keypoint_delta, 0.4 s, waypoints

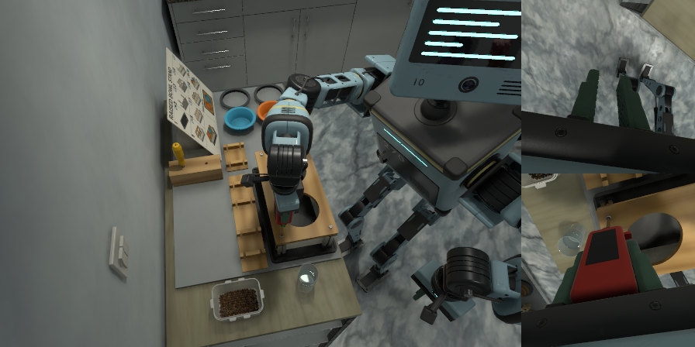R 44 743 420, 1 100 0, -18 0 98, 42. L 370 806 206, 0 100 0, -52 0 85, 22. Base. Camera 1858, -1 81 59, 100 2 0

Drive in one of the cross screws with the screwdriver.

R500506499498500510501500491 L500500500
